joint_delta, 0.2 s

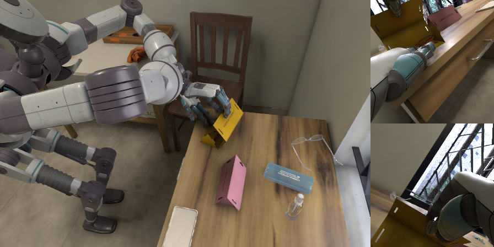R joints 144 10 -123 108 38 -102 129, 803 26 890, 54 -27 -80, 72 -36 60, 0, tips 22 48 153, 30 66 154, 6 67 154. L joints 121 65 -113 118 68 -13 21, 656 157 707, 6 -33 -94, -70 65 -28, 35, tips 73 -128 91, 37 -178 119, 6 -190 126. Torso joints 292. Base. Camera 766 -667 1548, -12 69 -71, 99 8 -10

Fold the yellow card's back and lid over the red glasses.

R501530525475550568454500t501507498i500495498m500498499 L513485483490533470494485t500500500i500501500m495521519 T501
